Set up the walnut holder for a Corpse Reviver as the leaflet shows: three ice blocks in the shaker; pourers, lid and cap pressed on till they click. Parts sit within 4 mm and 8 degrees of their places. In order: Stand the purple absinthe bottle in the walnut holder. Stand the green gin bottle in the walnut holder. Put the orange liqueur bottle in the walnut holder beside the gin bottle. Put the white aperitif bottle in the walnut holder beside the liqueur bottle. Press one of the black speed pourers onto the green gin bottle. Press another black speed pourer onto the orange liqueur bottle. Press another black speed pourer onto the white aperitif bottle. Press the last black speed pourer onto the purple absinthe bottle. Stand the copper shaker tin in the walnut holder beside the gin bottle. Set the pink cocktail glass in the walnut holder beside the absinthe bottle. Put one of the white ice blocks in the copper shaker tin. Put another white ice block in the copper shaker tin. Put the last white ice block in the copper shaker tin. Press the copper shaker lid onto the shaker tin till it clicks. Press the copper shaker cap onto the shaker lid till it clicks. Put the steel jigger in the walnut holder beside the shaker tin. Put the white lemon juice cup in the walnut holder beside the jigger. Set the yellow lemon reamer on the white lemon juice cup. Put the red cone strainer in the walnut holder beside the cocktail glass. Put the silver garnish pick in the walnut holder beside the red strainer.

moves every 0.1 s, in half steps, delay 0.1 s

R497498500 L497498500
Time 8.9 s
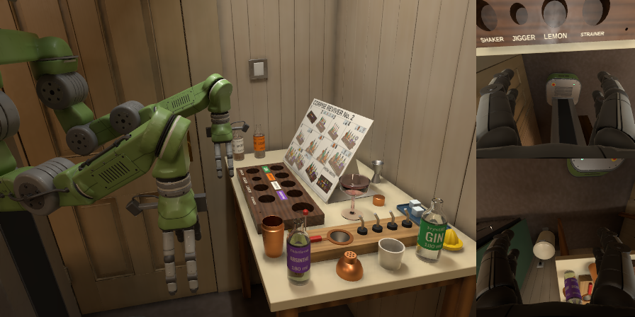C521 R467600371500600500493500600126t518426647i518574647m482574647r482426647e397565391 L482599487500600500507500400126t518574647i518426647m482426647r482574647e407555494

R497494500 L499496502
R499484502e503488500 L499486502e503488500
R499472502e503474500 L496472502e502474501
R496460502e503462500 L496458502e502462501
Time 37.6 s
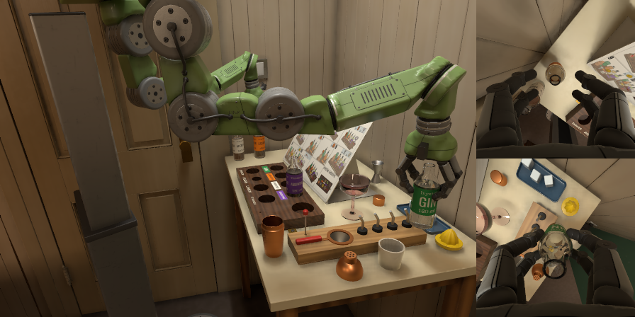C521 R601587409513598513568501426032t519476646i518524646m482526646r482474646e517539404 L517587587511598513575500433060t518538647i518462647m482462647r482538647e455538525

R451432605502470504500
R449448611502468504500r500523492
R446460611503468505500
R442470613505468504500e485498537 Le503498503
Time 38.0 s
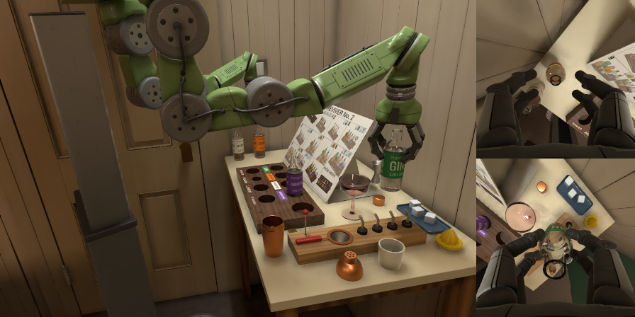C521 R591575431508598515582502443032t519476645i518524646m482526646r482474646e512534411 L517587587511598513575500433060t518538647i518462647m482462647r482538647e455538525

R441480614503468503500e485504537
R440492616502468504500e485500537
R437500616502466504500e487496538
R435510612502468504500e485502537
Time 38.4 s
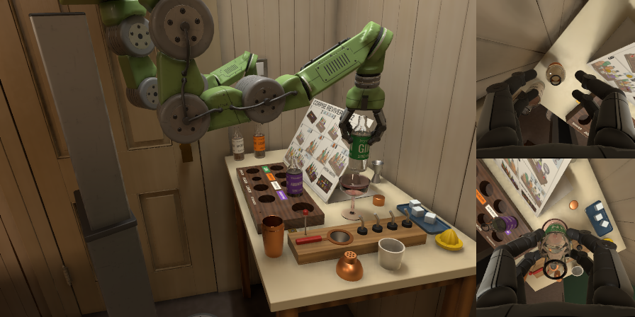C521 R577572458502598518594504467032t519476645i518524646m482526646r482474646e507533421 L517587587511598513575500433060t518538647i518462647m482462647r482538647e455538525

R434514611502468504500e488506537
R435520609502468504500e493510541 Le503500503
R435524607502468504500e493504541
R434528604502468504500e495504545 Le503494503
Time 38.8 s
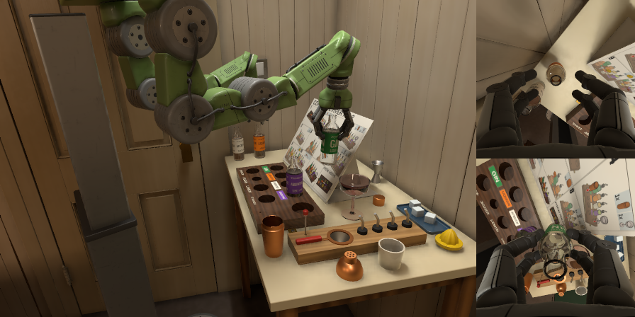C521 R563577482495598517599507490032t519476645i518524646m482526646r482474646e504535429 L517587587511598513575500433060t518538647i518462647m482462647r482538647e455537525

R434532604502468504500
R433536602502468504500
R434536604503468503500
R434538604502470501500
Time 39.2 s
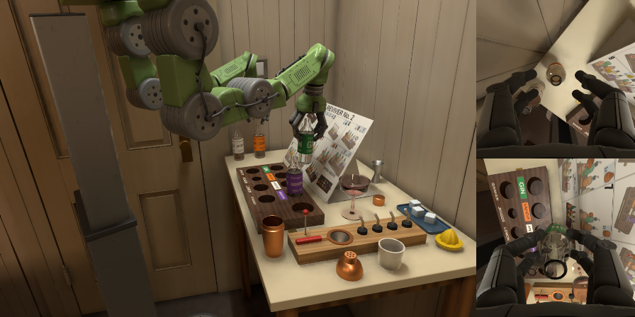C521 R549585505488598515599510514032t519477645i518524646m482526646r482474646e503536440 L517588587511598513575500433060t518538647i518462647m482462647r482538647e455537525

R437538601500474503500
R439538595502480501500
R442536587502486501500
R454526566503492500500
